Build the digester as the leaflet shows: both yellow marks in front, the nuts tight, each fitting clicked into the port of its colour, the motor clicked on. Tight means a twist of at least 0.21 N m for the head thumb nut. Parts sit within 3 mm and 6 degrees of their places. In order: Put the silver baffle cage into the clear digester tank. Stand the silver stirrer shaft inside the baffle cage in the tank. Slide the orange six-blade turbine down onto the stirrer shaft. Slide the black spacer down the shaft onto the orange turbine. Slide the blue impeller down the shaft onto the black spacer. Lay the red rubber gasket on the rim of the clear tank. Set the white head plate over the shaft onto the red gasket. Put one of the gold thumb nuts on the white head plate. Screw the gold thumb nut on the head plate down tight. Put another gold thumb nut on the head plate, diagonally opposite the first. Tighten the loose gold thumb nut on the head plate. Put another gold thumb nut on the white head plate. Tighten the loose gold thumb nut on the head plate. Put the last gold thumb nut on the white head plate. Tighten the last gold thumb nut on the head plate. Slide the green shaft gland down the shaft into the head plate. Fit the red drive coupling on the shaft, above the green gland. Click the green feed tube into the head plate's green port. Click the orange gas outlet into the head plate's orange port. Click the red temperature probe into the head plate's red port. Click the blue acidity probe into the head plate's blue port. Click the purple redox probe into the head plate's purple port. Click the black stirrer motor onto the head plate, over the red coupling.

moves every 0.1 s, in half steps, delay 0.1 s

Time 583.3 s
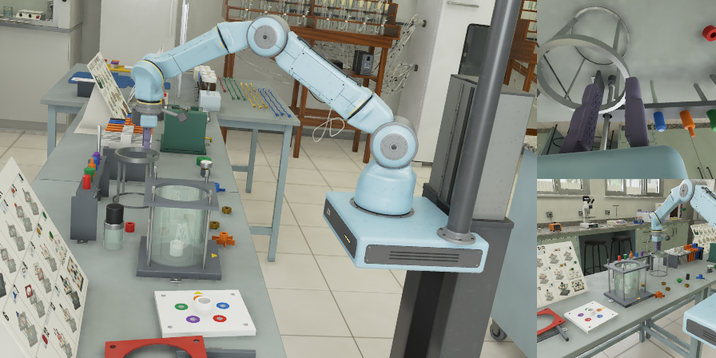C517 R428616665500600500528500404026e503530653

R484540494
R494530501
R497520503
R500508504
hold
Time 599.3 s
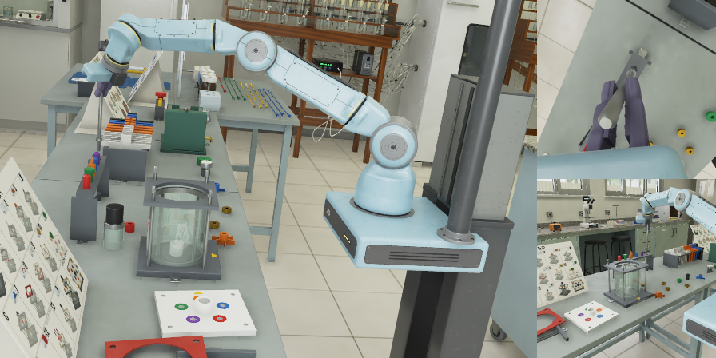C517 R396582674463587533567501574009e496541653

R558446435503548501500e525444449
R573448420500558500500e525446440
R577456414500562500500
R580460410500564500500
R582466407499564498500
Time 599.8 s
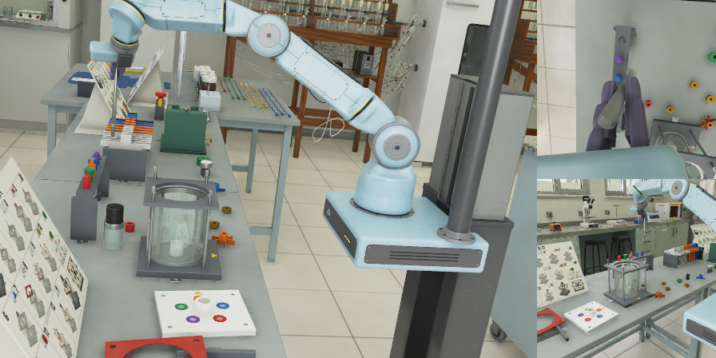C517 R411567656481587546593501537009e502528639

R582472407499564498500
R583478404502564499500
R582486402502564499500
R584494401500564500500
R584502401499562498500
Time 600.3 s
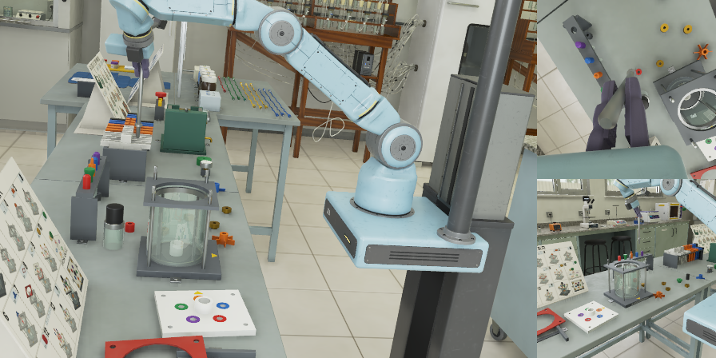C517 R433560630510587549597501478009e508523621

R585510399499564498500
R581520399500564500500
R579534404500562500500
R574548408499562498500
R561568423499556498500
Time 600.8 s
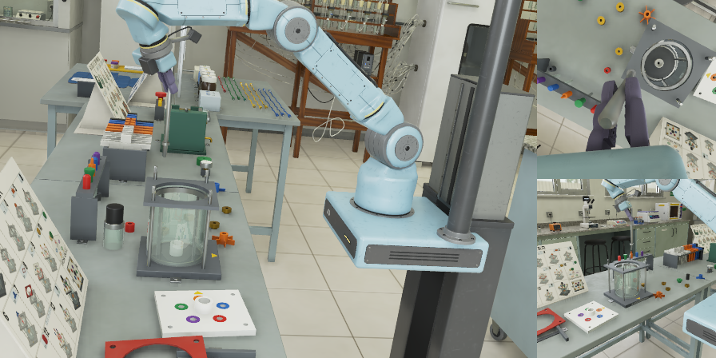C517 R455564602535587534569501427009e515519610

R546582443500546500500e506496495
R527570468500532500500e497502499
R510548489500518500500
R501524497
hold
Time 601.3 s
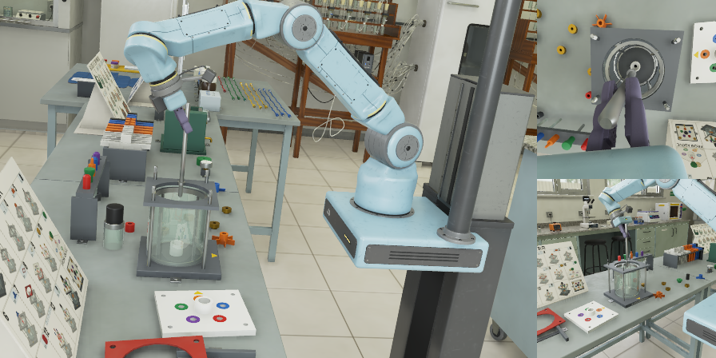C517 R465581589546587519538500408009e516518607

hold
hold
R500518500
R500544500
R500572500499500498500
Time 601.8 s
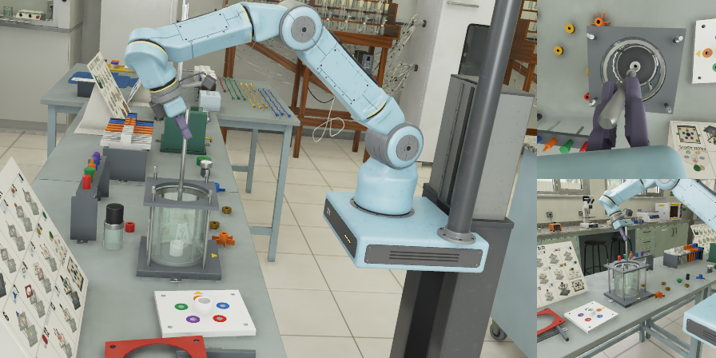C517 R465585589546587519538500407009e516519607

R500588500
R498586501
R500574500
R500552500500500500500
R500532500
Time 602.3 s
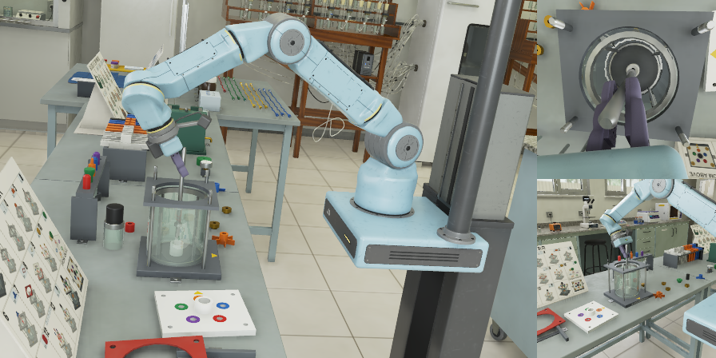C517 R465607589546587518538499407009e511526605

R500526500
R500526500
R500528500
R500524500
R500514500
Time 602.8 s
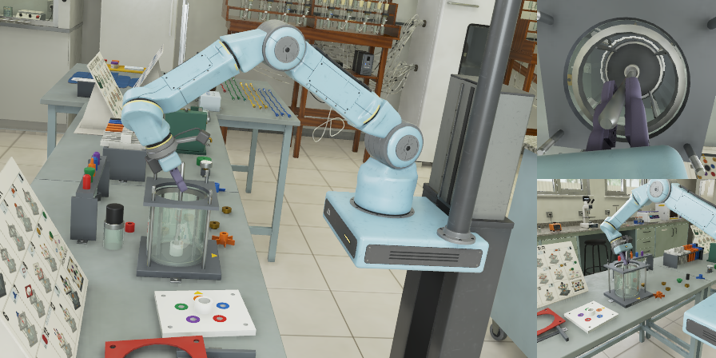C517 R465615589547587518538499407009e508530604

hold
hold
R500502500500500500510
R500502500500500500509
hold
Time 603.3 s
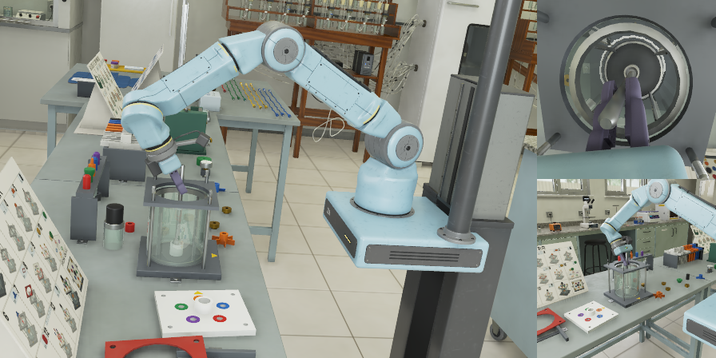C517 R465616589547587518538499407011e508531604

hold
R500492500
R501480497
R502456495
R501426497
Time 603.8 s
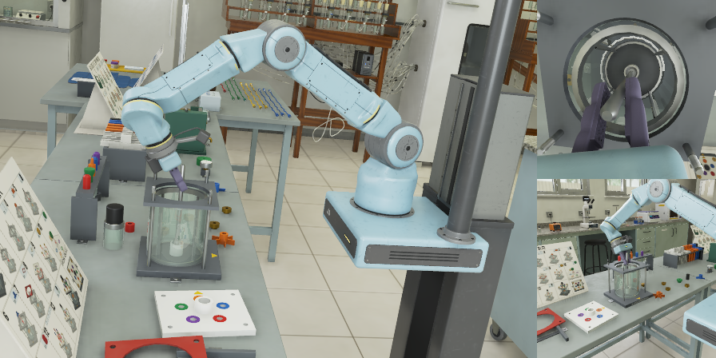C517 R465613588547587518538499407018e509530604

R500414500500502500500
R501426502
R501450517500510500521
R501478544500524500500
R502500576499538498500
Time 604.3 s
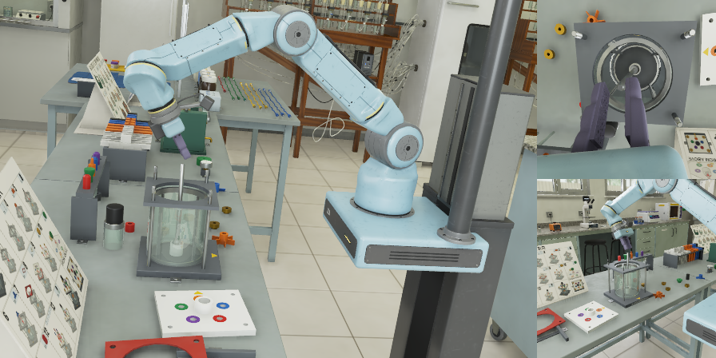C517 R465595591547587515532499405021e514522607

R501514601499548498500
R505526615500554500500
R509540615500558500500
R520562595500558500500
R532588564502554499500e489506525
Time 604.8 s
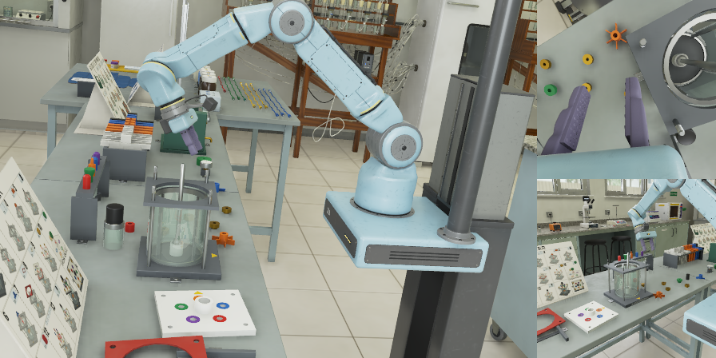C517 R467602619549586491484499401039e513516623

R544606533503546501500
R548612504501538502500
R550610488500530500500
R549608477500524500500
R541590474503518501500
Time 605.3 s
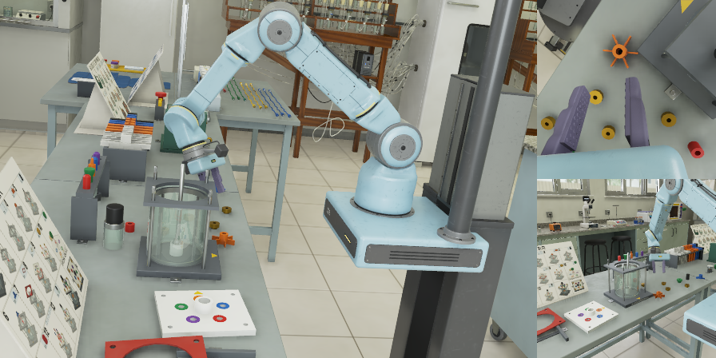C517 R480631623543586473448499414039e508521626

R528560480503512501500
R516532488
hold
hold
R500500500
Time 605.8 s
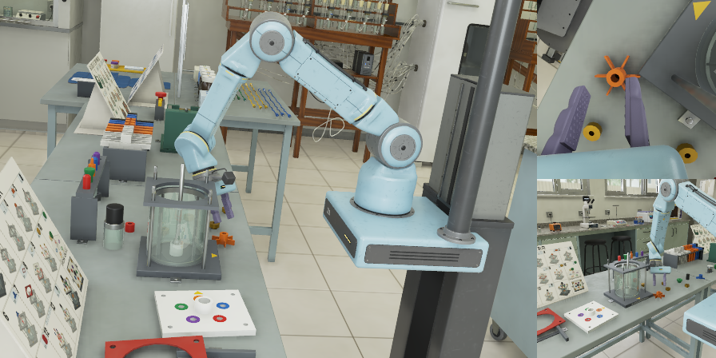C517 R485643619541587471442500418039e504528624

hold
R498508501
R495520504
R498530505
R505538502498502501500
R511534499
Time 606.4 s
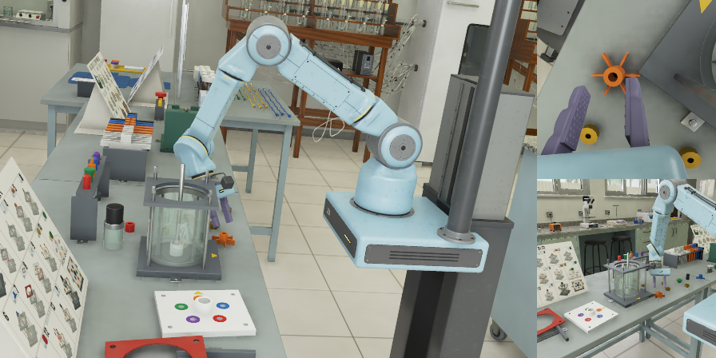C517 R485647620541587471442500418039e502531624

R511524499500500500500
R509512500
R504504500
hold
R500500500500500500474
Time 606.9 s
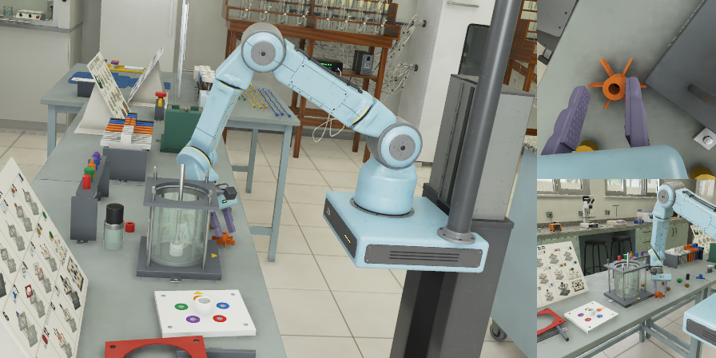C517 R487653620540587471442499419039e500534625

hold
hold
hold
hold
hold
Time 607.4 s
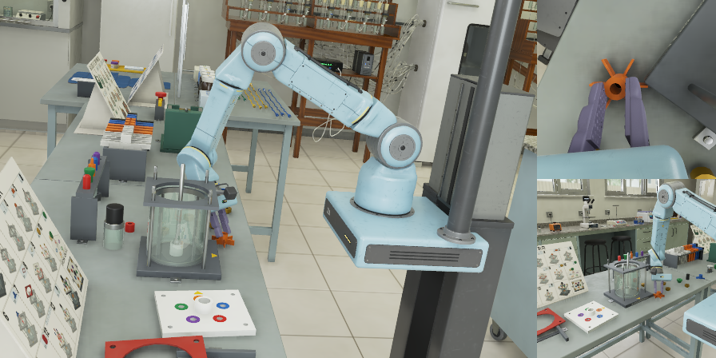C517 R487653620540587471442500419020e500534625

R499498498
R500488500500500500490
R500476500
R502466499
R500466500
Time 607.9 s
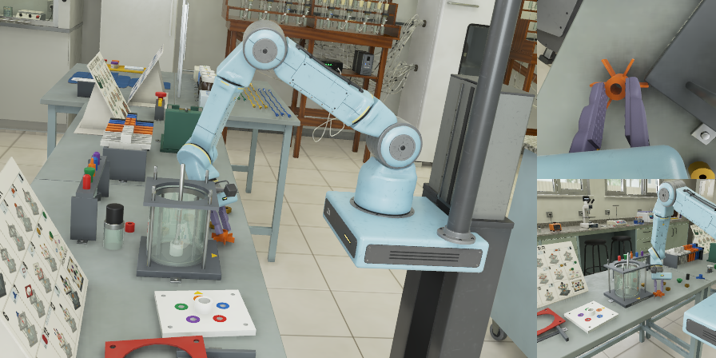C517 R487650620540587471442500419019e501532625

R500478500
hold
hold
hold
R505486506500502500500
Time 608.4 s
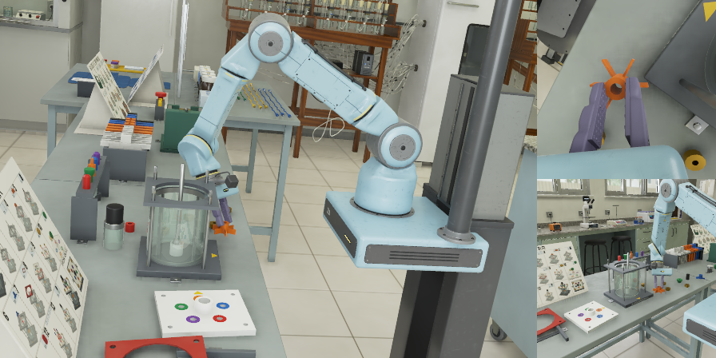C517 R487645620540587471442500419019e503528625

R512466512500506500500
R521436517500514500500e537446509
R521410517499522498500e556428511
R511390510499530498500
R498382501500536500500
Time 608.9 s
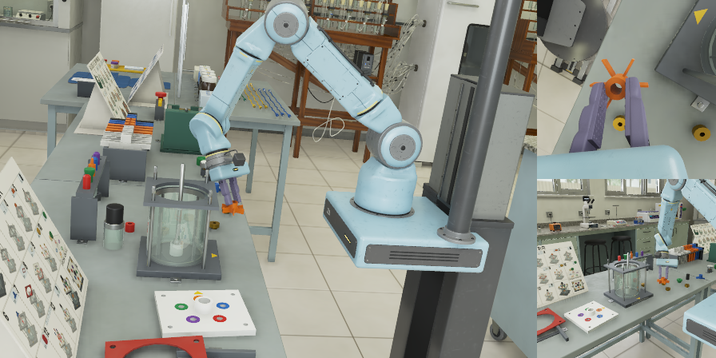C517 R491629623536587465431500427019e511517627

R480382485500542500500
R464390470499546498500
R446400459497550499500
R433410450498554501500
R419430439500558500500
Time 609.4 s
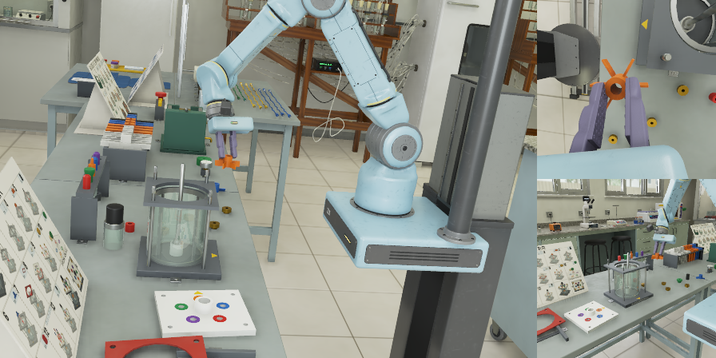C517 R482599617519586453407500463019e530500627

R409452432500560500500
R404478432498556501500
R410498434498550501500
R431510451499538503500
R457512469501524502500
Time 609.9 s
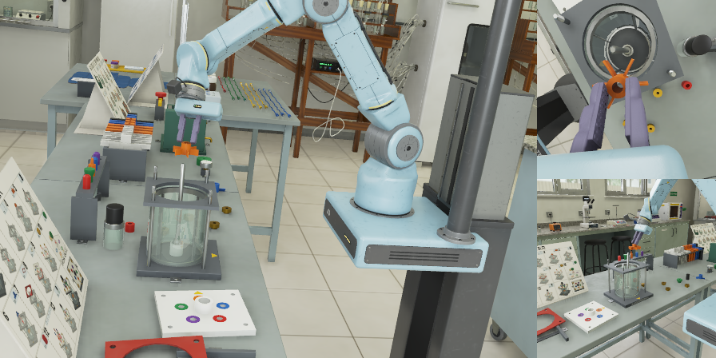C517 R458590599495586450401501512019e531502617

R480508485
R493504494
hold
hold
R511502490498502501500
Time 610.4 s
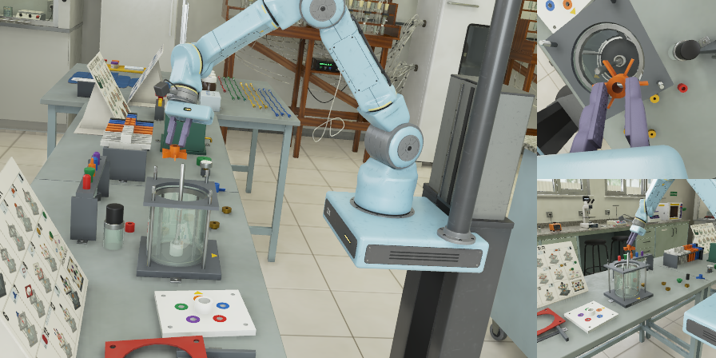C517 R454591597490586450402500520019e529504614

R524502480496506502500
R531502477496506502500
R527506478496504500500
R516512486497502499500
R505518496
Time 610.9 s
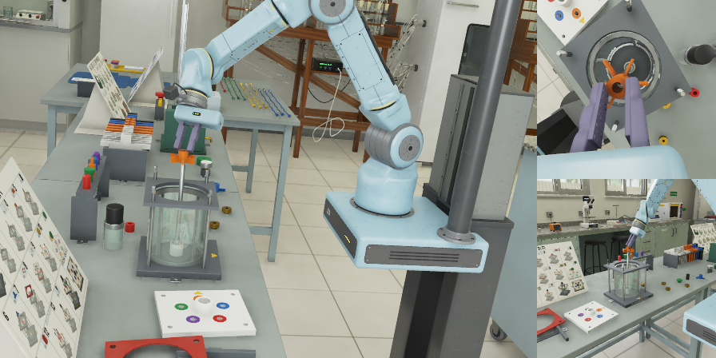C517 R460592592488585448403500523019e533502613

R500526496
R501532493
R502540490
R501552493e478524481
R500562496
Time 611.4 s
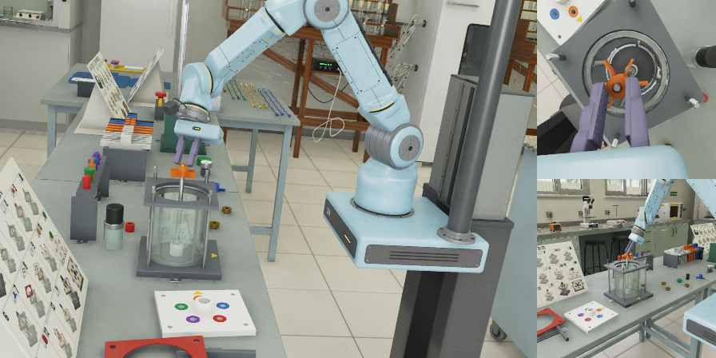C517 R461601590488585448403500523019e530504611

R501570497
R500572500
R500566500
R500548500
R501530502
